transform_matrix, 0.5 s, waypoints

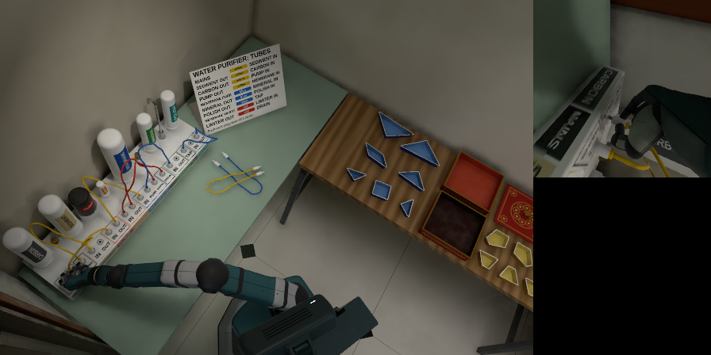R 586 589 72, 86 15 -49, -16 99 2, 2, tips 17 34 107, 18 57 109, 6 45 62. Base. Camera -12 351 1580, 32 -33 -89, -56 -82 11
matrix: -0.483 -0.158 0.861 0.586 -0.063 0.987 0.146 0.589 -0.873 0.016 -0.487 0.072; gripper: 0.002; thumb: 0.017 0.034 0.107; index: 0.018 0.057 0.109; middle: 0.006 0.045 0.062
base: 0.000 0.000 0.000

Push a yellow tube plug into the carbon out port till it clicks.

matrix: -0.585 -0.116 0.803 0.582 -0.049 0.993 0.108 0.588 -0.810 0.024 -0.587 0.068; gripper: 0.000; thumb: 0.020 0.049 0.099; index: 0.022 0.041 0.097; middle: 0.006 0.044 0.063
base: 0.000 0.000 0.001
